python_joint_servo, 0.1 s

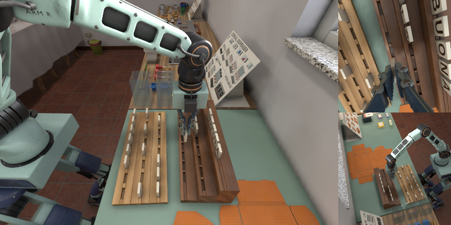R joints 14 34 31 89 -19 63 -70, 558 74 151, 0 0 -100, 100 3 0, 7. Torso joints 268. Base. Camera 518 -292 580, -3 72 -69, 100 3 -2
arm.servo_j([0.243, 0.597, 0.550, 1.551, -0.339, 1.095, -1.214])
arm.gripper.move(0.007)
torso.move(0.268)
base.move(0.000, 0.000, 0.000)

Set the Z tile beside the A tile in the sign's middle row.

arm.servo_j([0.178, 0.703, 0.527, 1.412, -0.369, 1.119, -1.192])
arm.gripper.move(0.000)
